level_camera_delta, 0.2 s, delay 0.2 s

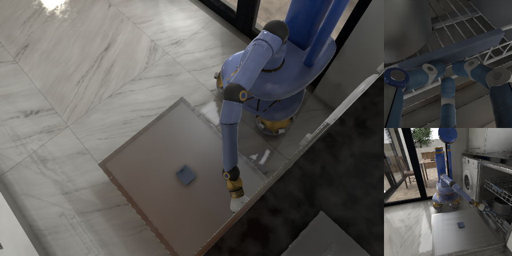R 177 1288 117, 27 47 -84, -90 44 -4, 11, tips 0 -12 146, 12 7 146, -13 7 146. Camera 1574, -4 91 42, 100 5 0

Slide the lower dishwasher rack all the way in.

R505499494500500500506t500491504i500500500m500500500
